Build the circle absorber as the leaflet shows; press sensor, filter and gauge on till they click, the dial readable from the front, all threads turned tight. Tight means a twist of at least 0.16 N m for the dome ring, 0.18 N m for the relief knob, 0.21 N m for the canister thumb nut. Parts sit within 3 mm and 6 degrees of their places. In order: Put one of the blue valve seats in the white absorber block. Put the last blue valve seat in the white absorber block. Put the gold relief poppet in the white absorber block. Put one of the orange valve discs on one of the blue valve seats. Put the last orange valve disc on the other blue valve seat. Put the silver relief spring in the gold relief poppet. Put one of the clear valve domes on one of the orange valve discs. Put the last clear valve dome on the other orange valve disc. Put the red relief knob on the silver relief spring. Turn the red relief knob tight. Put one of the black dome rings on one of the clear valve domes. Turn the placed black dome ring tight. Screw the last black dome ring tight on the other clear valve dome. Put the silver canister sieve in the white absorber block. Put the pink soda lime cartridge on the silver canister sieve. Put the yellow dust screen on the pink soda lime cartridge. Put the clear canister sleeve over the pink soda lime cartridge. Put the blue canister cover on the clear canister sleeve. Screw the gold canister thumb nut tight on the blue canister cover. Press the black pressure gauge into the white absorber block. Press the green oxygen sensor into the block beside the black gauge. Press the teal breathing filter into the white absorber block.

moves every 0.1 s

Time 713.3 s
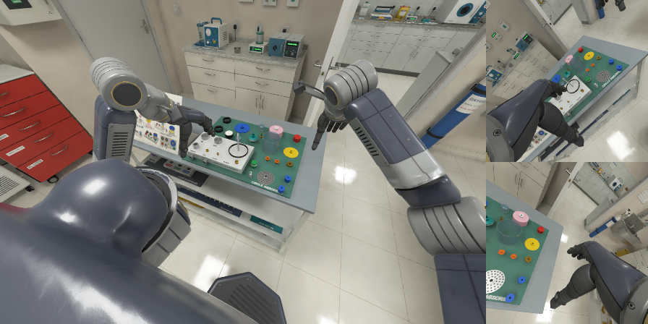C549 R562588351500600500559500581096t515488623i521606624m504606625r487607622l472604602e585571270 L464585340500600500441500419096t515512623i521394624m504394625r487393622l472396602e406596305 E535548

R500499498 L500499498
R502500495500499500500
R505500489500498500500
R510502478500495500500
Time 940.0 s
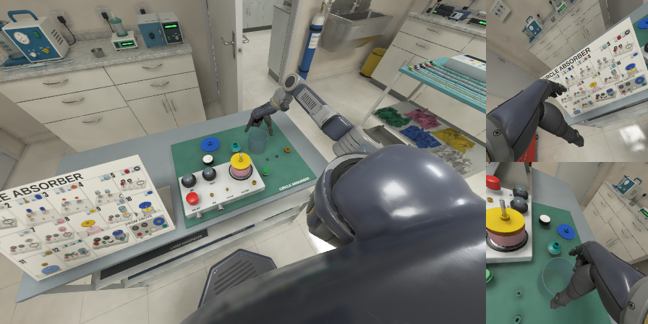C555 R515631383497598483402501521071t515488623i515604624m506543574r490540566l478539560e578588322 L381582245500600500550500413096t515512623i521394624m504394625r487393622l472396602e388594178 E470554

hold
R501499499
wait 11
R501505499500500501500
R501511499
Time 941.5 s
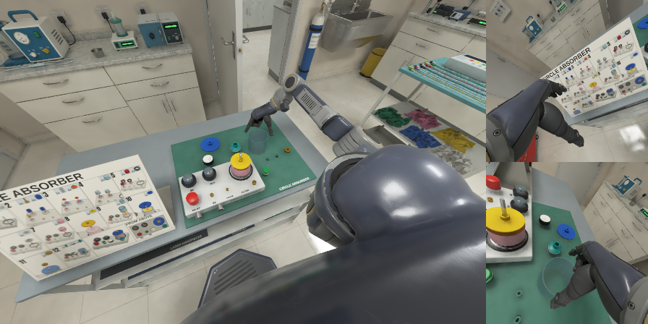C555 R515631383497598483402501521071t515488623i515604624m506543574r490540566l478539560e578589322 L381582245500600500550500413096t515512623i521394624m504394625r487393622l472396602e388594178 E470554

R501513499500500501500
R501513499t500509501i500496501
R501509499i500495501
R500504499t500508501
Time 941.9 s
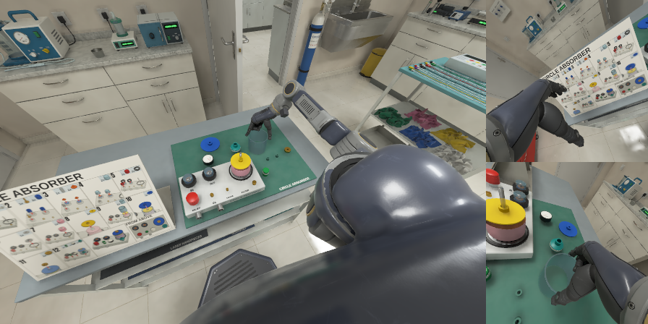C555 R516637383496598483402499521063t515494624i515600625m506543574r490540566l478539560e577591321 L381582245500600500550500413096t515512623i521394624m504394625r487393622l472396602e388594178 E470554

Rt500503501i500499500
Rt500508502i500496501m500500499r500500499l501500499
Rt501513502i500491502m500500497r500500497l501500497
hold
Rm500500497r500500497l501500497
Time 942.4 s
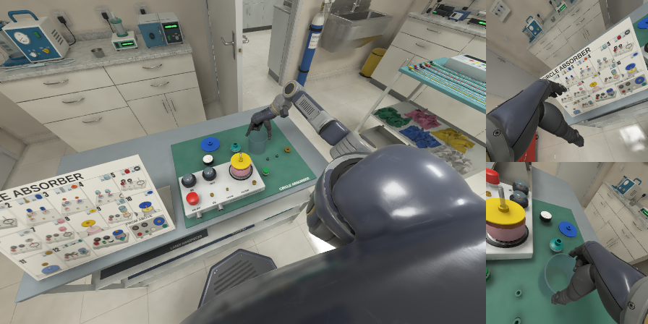C555 R516637383495598483402499521062t515494624i515599626m506544572r490540563l479539557e577592321 L381582245500600500550500413096t515512623i521394624m504394625r487393622l472396602e388594178 E470554

Rm500500497r500500497l501501497
R501501499t500512502m500500497
R501499499m500500497r500500497l500500498
R501494499m500500497l500500498
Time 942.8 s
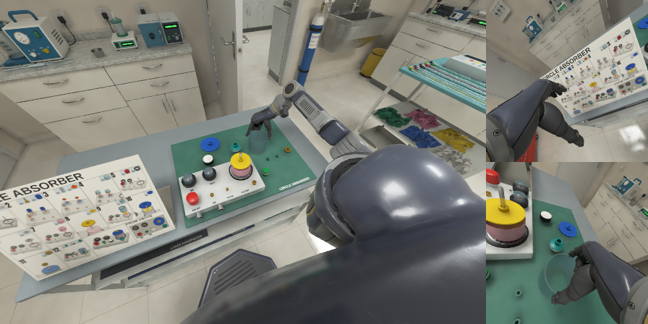C555 R516637383495598483402499521062t515494624i515599626m506544568r490540560l479540554e577592321 L381582245500600500550500413096t515512623i521394624m504394625r487393622l472396602e388594178 E470554

R501486498m500500497r500501497l500500498
R500472497e505487503
R498460494m500500497l500501499e508482503
R494453486e510482501
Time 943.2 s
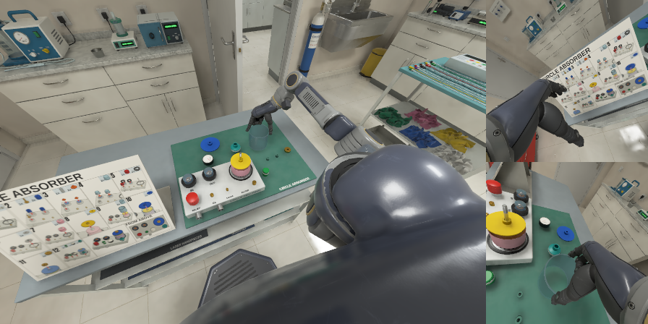C555 R515626382496598483402499521062t515494624i515598626m506544565r490541557l479540552e579587321 L381582245500600500550500413096t515512623i521394624m504394625r487393622l472396602e388594178 E470554

R490450478i500493502m500501498r500501499l500501499e510483499
R487452471e511485497
R484457464500500500500e511487496
R481463459t501512502r500501499l500501499e509490496
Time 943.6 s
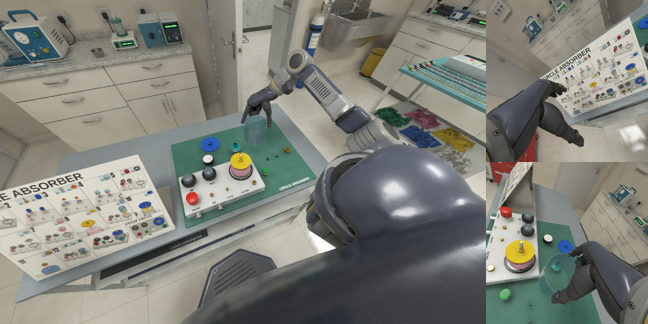C555 R510606370496599483402500521062t515495624i515599626m506545563r490542557l478541551e584580320 L381582245500600500550500413096t515512623i521394624m504394625r487393622l472396602e388594178 E470554

R480467456e507491497
R479474454e506493497
R479480454e503494499
R482489461e502497499
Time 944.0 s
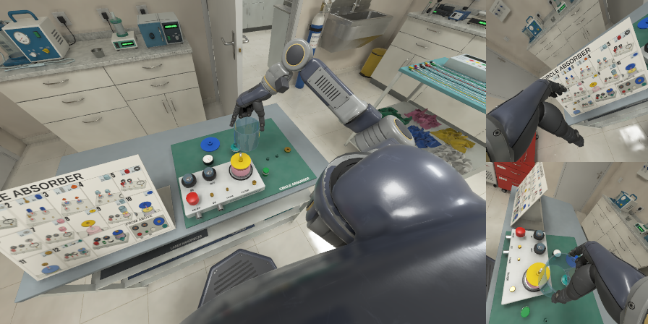C555 R500594351496599484402500521061t515496625i515600626m506545563r490542556l478542550e587577319 L381582245500600500550500413096t515512623i521394624m504394625r487393622l472396602e388594178 E470554

R486497470e501501499
R492504483e500504499
R497507493
R500506497
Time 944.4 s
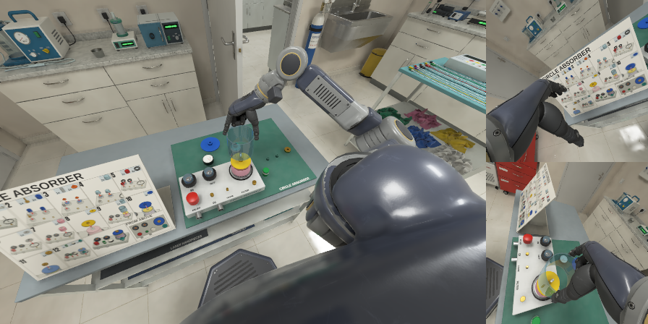C555 R496595342496599483402500521061t515496625i515600625m506545563r490542556l478542550e587578318 L381582245500600500550500413096t515512623i521394624m504394625r487393622l472396602e388594178 E470554

R501503499
R501501499t499510501i500490502r499501500
hold
hold
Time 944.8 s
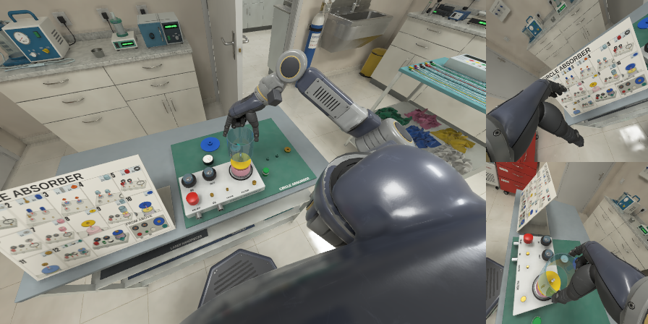C555 R496596342496598483402500521061t515496624i515599626m506545563r490543556l478542550e587578318 L381582245500600500550500413096t515512623i521394624m504394625r487393622l472396602e388594178 E470554

hold
R500504500
R499510500
R500519500
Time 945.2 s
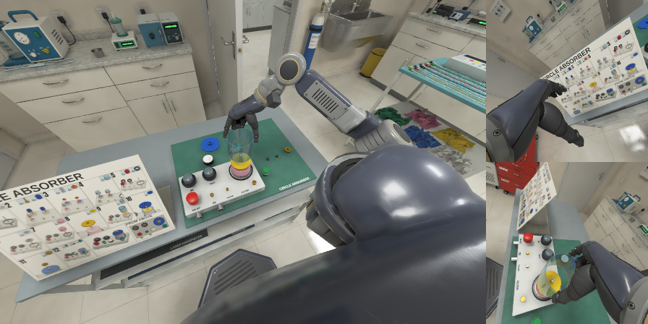C555 R496598342496598483402500521061t514496624i515599626m506545563r490543556l478542550e587580318 L381582245500600500550500413096t515512623i521394624m504394625r487393622l472396602e388594178 E470554

R500524500
R501523499e502511493
R501519499
R501515499t501511502
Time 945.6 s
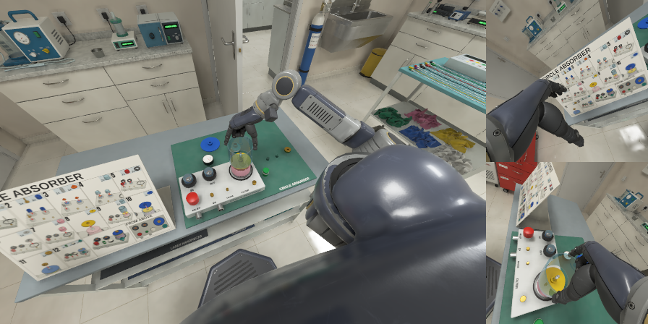C555 R496608343496598483402500521061t514496624i515599626m506545563r490543556l478542550e588585315 L381582245500600500550500413096t515512623i521394624m504394625r487393622l472396602e388594178 E470554

R500513499
R500516499
R501521499
R501518499
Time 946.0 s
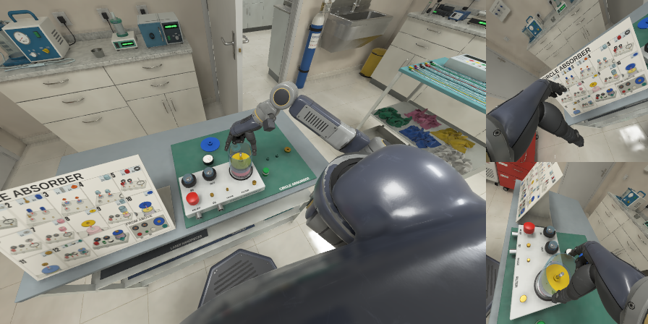C555 R495616342496598483402500521061t515496625i515599626m506545563r490543556l478542550e587590312 L381582245500600500550500413096t515512623i521394624m504394625r487393622l472396602e388594178 E470554

R501513499
R500507499
hold
hold
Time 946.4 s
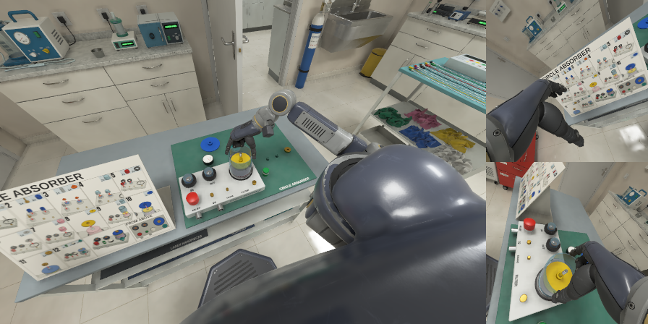C555 R495620342496598483402500521061t515496625i515599626m506545563r490543556l478542550e587593311 L381582245500600500550500413096t515512623i521394624m504394625r487393622l472396602e388594178 E470554

hold
R500502500500500498500
R500505500499500497500
R499508500499500497500e498496505
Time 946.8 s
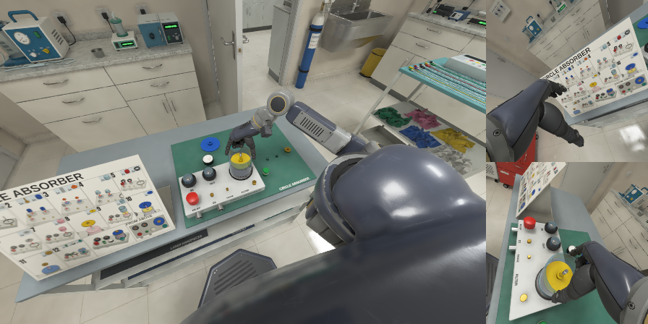C555 R495621343498598482402502521061t515496625i515599626m506545563r490543556l478542550e586592312 L381582245500600500550500413096t515512623i521394624m504394625r487393622l472396602e388594178 E470554

R499510500500500497500
R500508499500500498500
R500505499
hold
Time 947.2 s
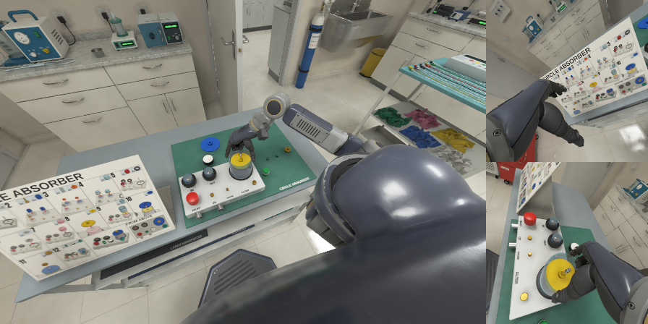C555 R495625343501598482402505521061t515496625i515599626m506545563r490543556l478542550e586592313 L381582245500600500550500413096t515512623i521394624m504394625r487393622l472396602e388594178 E470554

R500501499
R500500499500500501500
R500500499501500502500
R501500500501500503500
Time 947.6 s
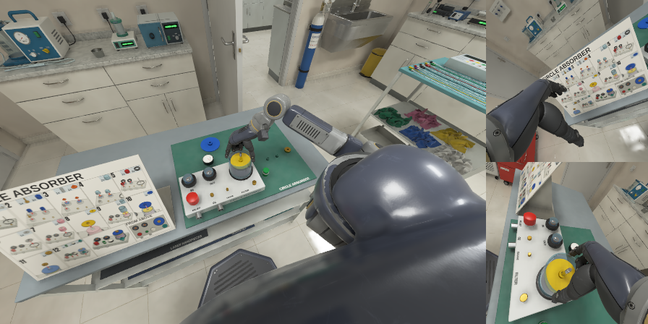C555 R495626343500598482402504521061t515496625i515599626m506545563r490543556l478542550e586593312 L381582245500600500550500413096t515512623i521394624m504394625r487393622l472396602e388594178 E470554

R502501499
R503502499500500502500
R503502498500500502500
hold
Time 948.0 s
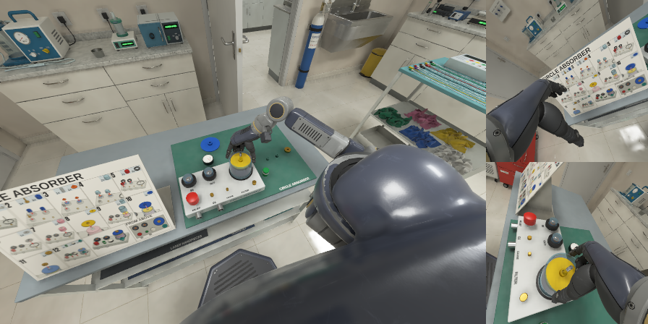C555 R495627343497598483402501521061t515496625i515599626m506545563r490543556l478542550e587595309 L381582245500600500550500413096t515512623i521394624m504394625r487393622l472396602e388594178 E470554

R501499499
hold
hold
R501500499t500505501i500496501
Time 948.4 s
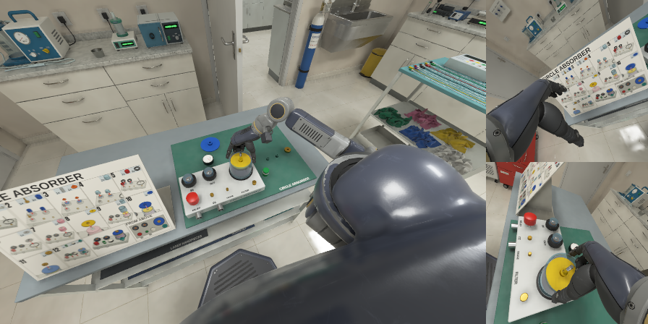C555 R496627343497598483402500521061t515496625i515599626m506545563r490543556l478542550e587595309 L381582245500600500550500413096t515512623i521394624m504394625r487393622l472396602e388594178 E470554

R501501499t500501500i500499500
Rt500499500i500501500
Rt500497500i500502500
Rt500497499i500503499
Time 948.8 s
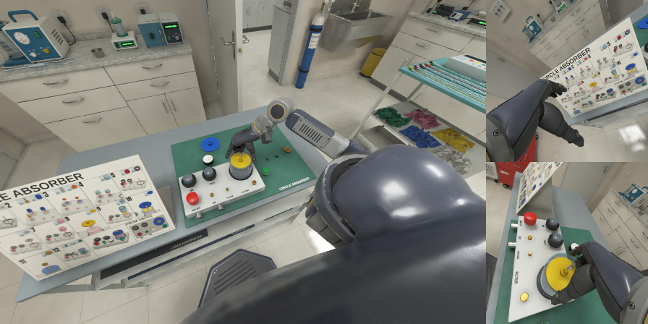C555 R496627342497598482402500521066t515492624i515602625m506545563r490543556l478542550e587595309 L381582245500600500550500413096t515512623i521394624m504394625r487393622l472396602e388594178 E470554

Rt500495499i500503499m500499503r500499502l500499501
R501497500i500505499m500499506r501497504l501498505
R501494500m500500506r500499505l501499504
R499488501m500500506r500499503l501499506
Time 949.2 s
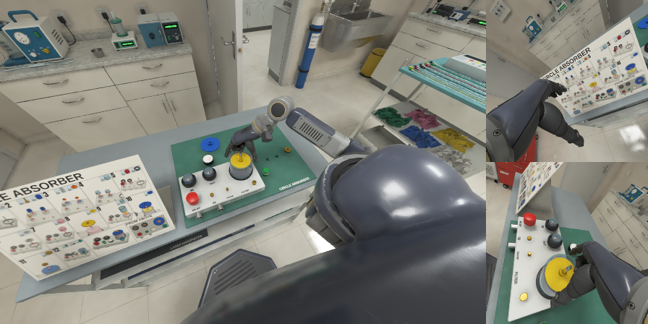C555 R496625343497598482402500521071t515489623i515606623m506544569r490541560l478540555e587595309 L381582245500600500550500413096t515512623i521394624m504394625r487393622l472396602e388594178 E470554

R497485502t500504501i500491502m500500506r500499506l501499505
R493486508501500500500t500513501i500482499m500500505
R488490513501501500500t501515500i500483496e490490517
R482494520t500512497i500487488l500500501e486490520
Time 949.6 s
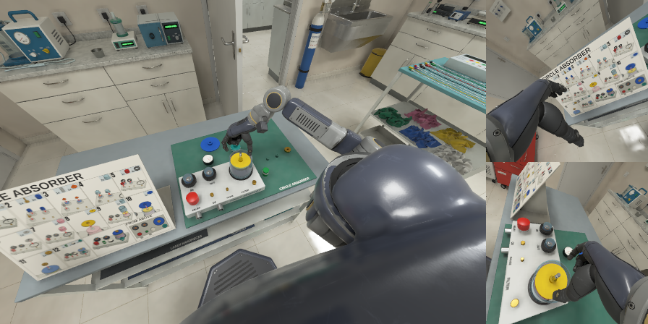C555 R491620348497599483402500522048t515503624i515587621m506544574r490540565l479539559e584591315 L381582245500600500550500413096t515512623i521394624m504394625r487393622l472396602e388594178 E470554

R478498525501502501500t500509491i501488485e479492522
R475501527501502500500t500511484i501489489e477493522
R475502528501502500500t501509486i501491495e474494521
R475504528501502500500t501511491i500498499e473495519
